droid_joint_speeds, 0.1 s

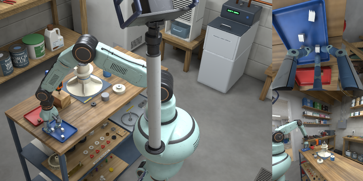R joints -17 54 88 -2 34 -19, 526 163 803, 0 0 -100, 80 60 0, 23, tips 0 -20 147, 17 10 146, -17 10 146. Torso joints 311. Base. Camera -331 1098 2045, 29 -72 -63, -92 -40 3

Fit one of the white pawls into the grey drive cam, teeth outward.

[0.00, 0.00, 0.00, 0.00, 0.00, 0.00, 0.88, 0.000, 0.054, 0.000, -0.041, -0.017, -0.001, 0.043, -0.021, -0.001, 0.000, 0.000, 0.000, 0.00]
